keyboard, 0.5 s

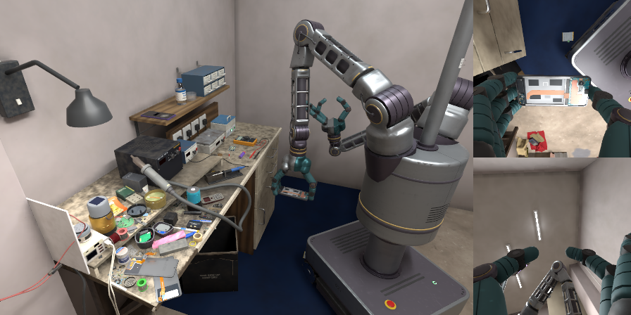R 592 528 1757, -20 -98 6, -93 21 29, 58, tips 0 -44 218, 37 159 211, 0 42 221, -37 165 206. L 300 897 1285, -1 100 -1, 91 1 -42, 160, tips 0 97 232, 37 -90 235, 0 -91 234, -37 -88 235. Camera 1503, 0 47 88, 100 1 0

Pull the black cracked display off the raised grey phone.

L> a16 r67 w10 k2 q21 l1 x15
